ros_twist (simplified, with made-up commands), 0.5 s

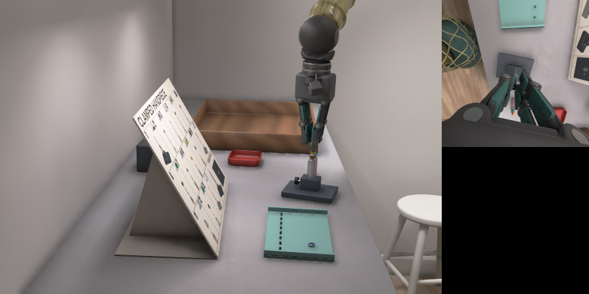R 595 -306 150, 0 0 -100, 79 -62 1, 10. Camera 1080 919 497, -21 -94 -28, -98 21 2

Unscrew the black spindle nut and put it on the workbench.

twist: {linear: {x: -0.023, y: 0.002, z: -0.001}, angular: {x: 0.01, y: 0.02, z: 1.98}}
gripper: {position: 0.007}
